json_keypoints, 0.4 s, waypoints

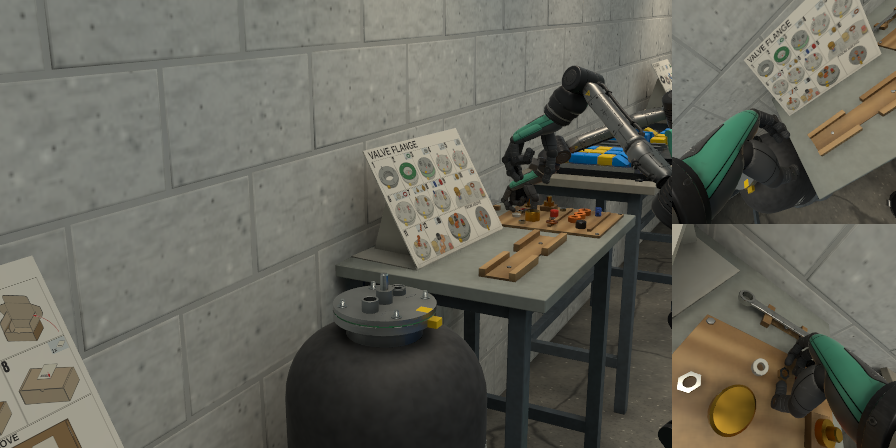R 687 -93 -4, 0 0 -100, 100 7 0, 15, tips 17 26 107, 17 68 108, 6 44 74, -10 40 66, -22 39 60. L 339 399 231, 0 -1 -100, -99 -17 1, 44, tips 15 -17 125, 24 -76 125, 6 -77 125, -10 -40 66, -22 -39 60. Base. Camera -549 1797 567, 70 -66 -26, -69 -72 -3
{"right": {"points": [687.1, -92.9, 116.2, 669.9, -94.3, -3.8, 704.4, -92.0, -3.8], "thumb": [16.9, 26.1, 106.8], "index": [17.4, 67.6, 107.8], "middle": [6.0, 43.7, 73.9], "ring": [-9.9, 40.5, 65.8], "little": [-21.5, 39.1, 59.5]}, "left": {"points": [339.7, 400.3, 351.3, 307.5, 393.9, 231.5, 370.8, 404.8, 231.2], "thumb": [15.1, -17.2, 124.5], "index": [23.8, -76.1, 125.4], "middle": [6.4, -76.7, 125.4], "ring": [-9.6, -40.4, 66.4], "little": [-21.7, -39.5, 59.6]}, "base": [0.0, 0.0, 0.000]}

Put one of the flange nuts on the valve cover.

{"right": {"points": [687.1, -93.0, 116.2, 673.4, -94.0, -3.8, 700.8, -92.3, -3.8], "thumb": [16.9, 31.1, 106.8], "index": [17.4, 62.7, 107.8], "middle": [6.0, 43.8, 73.7], "ring": [-9.9, 40.2, 65.2], "little": [-21.3, 39.2, 59.6]}, "left": {"points": [339.7, 399.6, 351.6, 307.8, 393.0, 231.7, 371.0, 403.7, 231.4], "thumb": [15.1, -17.3, 124.5], "ring": [-9.6, -40.4, 66.5], "little": [-21.3, -39.5, 58.9]}, "base": [-0.1, -0.4, 0.000]}
